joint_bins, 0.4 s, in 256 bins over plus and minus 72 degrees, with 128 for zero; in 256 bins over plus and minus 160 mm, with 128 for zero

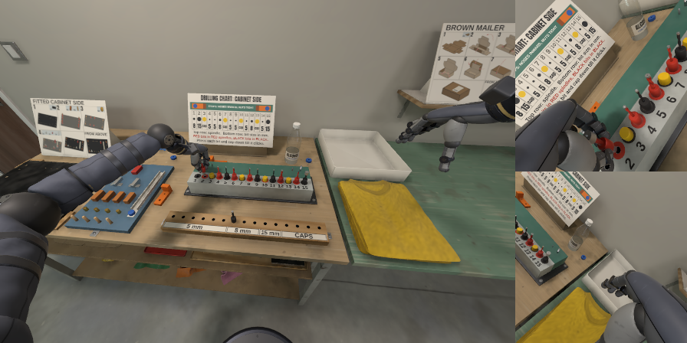R joints 1 113 13 108 108 -59 13, 480 -400 337, 0 0 -100, 98 17 0, 96, tips 15 -12 123, 21 106 124, 4 106 125, -13 107 122, -28 104 102. L joints 76 43 -74 77 75 -57 7, 676 221 122, 0 0 -100, -89 46 0, 10, tips 15 -32 124, 21 -58 126, 4 -56 126, -13 -50 122, -27 -53 109. Torso joints 660. Base. Camera 135 0 579, 75 0 -66, -1 -100 0

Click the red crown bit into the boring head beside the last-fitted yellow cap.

128 128 128 128 128 128 128 255 128 128 128 128 128 128 128 128 128 128 128 128 128 128 128 127 128 128 128 128 129 128 0 128 128 128 128 128 128 128 128 128 128 128 128 128 128 128 128 128 128 128
